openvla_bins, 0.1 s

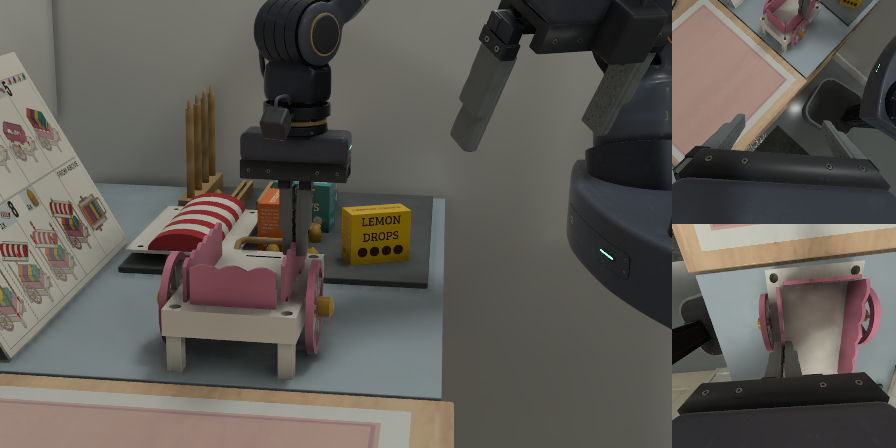R -43 20 1130, -2 96 27, -99 -5 11, 3. L 138 -70 727, -26 74 62, 85 -13 52, 110. Base. Camera 444, 2 -96 -28

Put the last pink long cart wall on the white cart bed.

128 130 128 128 128 128 0 128 128 128 128 128 128 255 128 128 128
